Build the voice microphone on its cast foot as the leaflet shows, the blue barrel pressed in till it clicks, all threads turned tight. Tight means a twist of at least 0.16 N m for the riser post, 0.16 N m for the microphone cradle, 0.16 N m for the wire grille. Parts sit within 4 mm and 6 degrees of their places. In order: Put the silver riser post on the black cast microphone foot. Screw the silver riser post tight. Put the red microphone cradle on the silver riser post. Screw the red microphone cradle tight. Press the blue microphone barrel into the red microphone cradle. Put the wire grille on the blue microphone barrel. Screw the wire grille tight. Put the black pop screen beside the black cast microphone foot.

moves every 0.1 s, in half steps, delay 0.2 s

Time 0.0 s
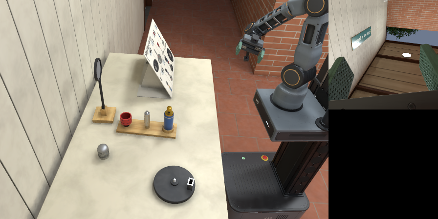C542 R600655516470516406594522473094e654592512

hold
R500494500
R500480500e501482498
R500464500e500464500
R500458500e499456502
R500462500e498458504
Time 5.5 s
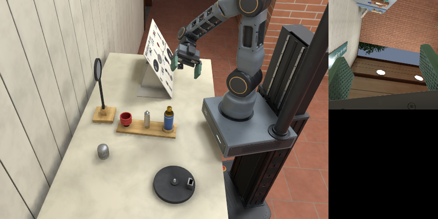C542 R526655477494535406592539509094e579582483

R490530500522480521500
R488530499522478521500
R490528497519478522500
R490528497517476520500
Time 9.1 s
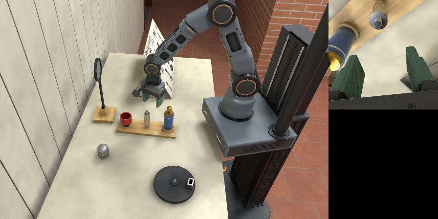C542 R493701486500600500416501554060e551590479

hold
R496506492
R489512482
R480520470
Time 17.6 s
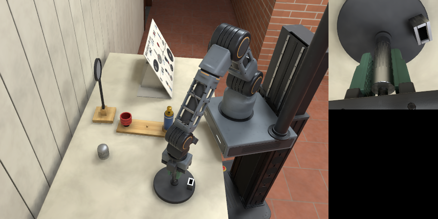C542 R516714399500600500586500449025e554600439

hold
hold
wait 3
R500500500500476500500
R500500500500432500500
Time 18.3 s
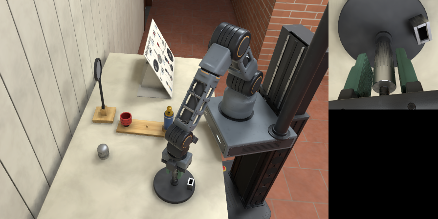C542 R516714399500600500586500449036e554599439

R500500500499400502500
R500500500499390502500
R500500500500390500500
R500500500500390500500
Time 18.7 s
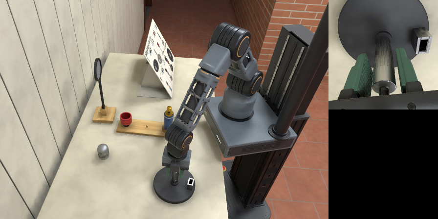C542 R516714399500600500600500491036e554599439

R500500500500388500500
R499498502499388502500
R499500502499390502500
R500500500502390501500
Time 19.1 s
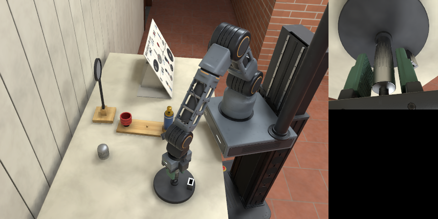C542 R516714399501600500573500568036e554599439

R500500500502388501500
R500500500500390500500
R502500501500390500500
R500500500500390500500
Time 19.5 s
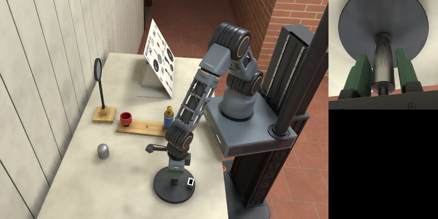C542 R516714399500600500498500600036e554599439

R500500500500390500500
R500500500499390502500
R500500500499390502500
R500498500500390500500
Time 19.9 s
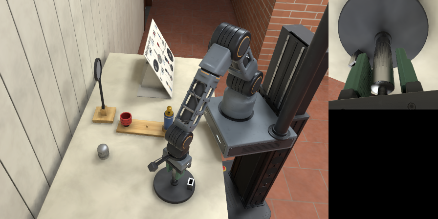C542 R516714399500600500425500566036e554599439

R500500500502388501500
R500500500499388502500
R502500501500390500500
R499500502500390500500
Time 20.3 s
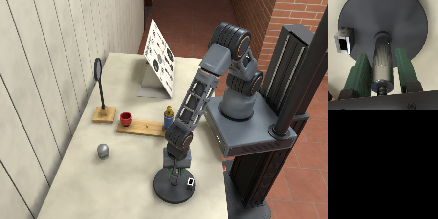C542 R516714399500600500401500488036e554599439

R500500500499390502500
R500500500499390502500
R500500500502390501500
R500500500502388501500
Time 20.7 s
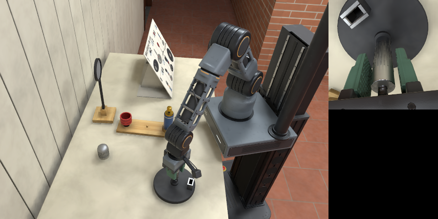C542 R516714399500600499442500419036e554599439

R500500500500388500500
R500498500499390502500
R500500500499416502500
R500500500500458500500
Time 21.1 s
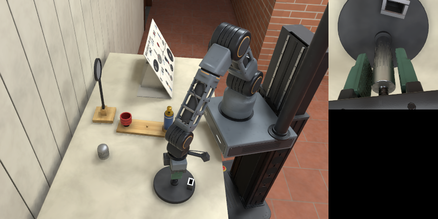C542 R516714399500600500522500403036e554599439

hold
hold
R500500500500502500464
hold
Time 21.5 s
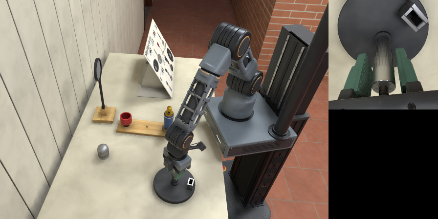C542 R516714399500600500558500418036e554599439

hold
hold
hold
hold
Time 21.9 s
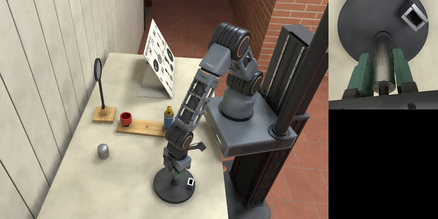C542 R516714399500600500557500418025e554599439

R500500503500524500500
R500500503498568499500
R500500503498600499500
R500500503498610499500
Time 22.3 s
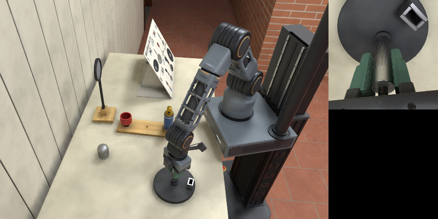C542 R516714399500600500551500414024e554599439

R500500500498612499500
R500500500498612499500
R500500500498612499500
R500500500498610499500
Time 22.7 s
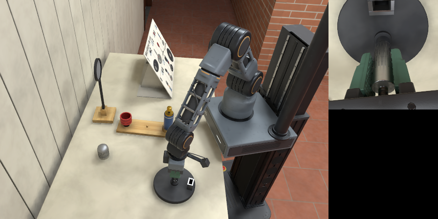C542 R516714399500600500476500403024e554599439

R500500500498610499500
R500500500498610499500
R500500500498610499500
R500500500498612499500
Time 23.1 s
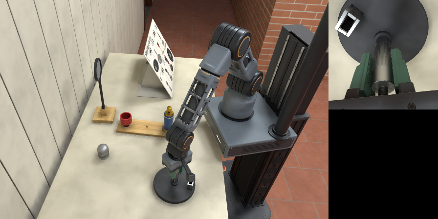C542 R516714399500600501412500453024e554599439

R500500500498612499500
R500500500498610499500
R499500502498610499500
R499500502497610500500
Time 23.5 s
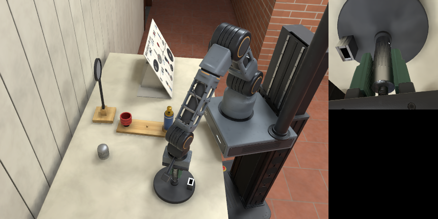C542 R516714399500600501406500535024e554599439

R499500502497610500500
R499500502498610499500
R499500502498612499500
R499500502498612499500
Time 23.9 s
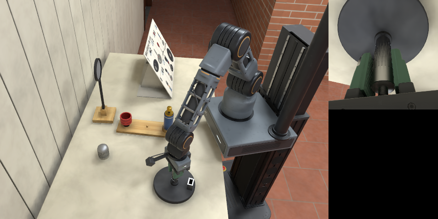C542 R516714399500600501462500593024e554599439

R499500502498610499500
R499500502498610499500
R499500502498610499500
R499500502498610499500
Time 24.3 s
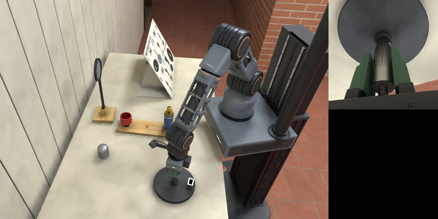C542 R516714399500600501544499590024e554599439

R499500502498610499500
R499500502498612499500
R499500502498612499500
R499500502498610499500
